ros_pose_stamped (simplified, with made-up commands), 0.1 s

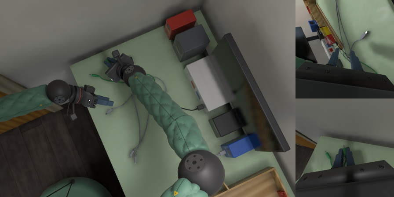R 861 97 861, 19 71 -68, 97 -26 0, 10. L 703 16 896, 26 -77 -58, 20 63 -75, 34. Base. Camera 597 -188 2133, 15 5 -99, 42 -91 2
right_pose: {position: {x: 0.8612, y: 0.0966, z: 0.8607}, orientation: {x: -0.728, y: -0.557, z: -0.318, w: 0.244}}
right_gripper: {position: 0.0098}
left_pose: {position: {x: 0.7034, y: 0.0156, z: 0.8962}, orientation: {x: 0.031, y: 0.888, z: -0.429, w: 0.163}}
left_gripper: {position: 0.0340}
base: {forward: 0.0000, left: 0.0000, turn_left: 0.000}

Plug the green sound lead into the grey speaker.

right_pose: {position: {x: 0.8727, y: 0.0808, z: 0.8621}, orientation: {x: -0.772, y: -0.493, z: -0.337, w: 0.216}}
right_gripper: {position: 0.0004}
left_pose: {position: {x: 0.7034, y: 0.0154, z: 0.8962}, orientation: {x: 0.031, y: 0.888, z: -0.429, w: 0.163}}
base: {forward: 0.0000, left: -0.0001, turn_left: -0.001}
